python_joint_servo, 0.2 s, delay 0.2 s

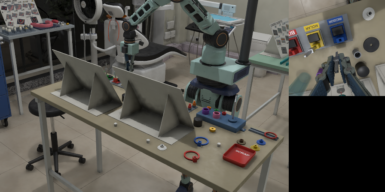R joints 22 42 -44 106 38 48 -85, 302 -398 991, 0 0 -100, 1 100 0, 12. Torso joints 454. Base. Camera 1665 850 1676, -70 -58 -41, -65 76 3
arm.servo_j([0.383, 0.725, -0.774, 1.846, 0.659, 0.846, -1.476])
arm.gripper.move(0.012)
torso.move(0.454)
base.move(0.000, 0.000, 0.000)

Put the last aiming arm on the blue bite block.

arm.servo_j([0.383, 0.661, -0.775, 1.976, 0.652, 0.773, -1.530])
arm.gripper.move(0.000)
